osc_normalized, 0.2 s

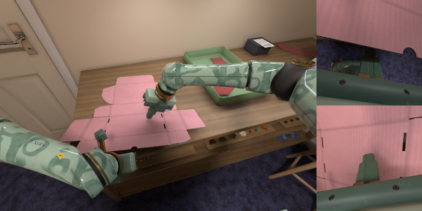R 522 -49 856, 3 42 -91, 1 -91 -42, 0. L 361 57 830, 39 -17 -90, -6 -99 15, 0. Base. Head -11 48. Camera 164 -15 1318, 65 -13 -75, -19 -98 0

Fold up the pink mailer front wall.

[-0.032, -0.007, -0.143, 0.003, 0.021, -0.079, 1.00, -0.009, 0.002, -0.045, -0.005, -0.028, 0.001, 1.00, 0.000, 0.000, 0.000, 0.000, 0.000]
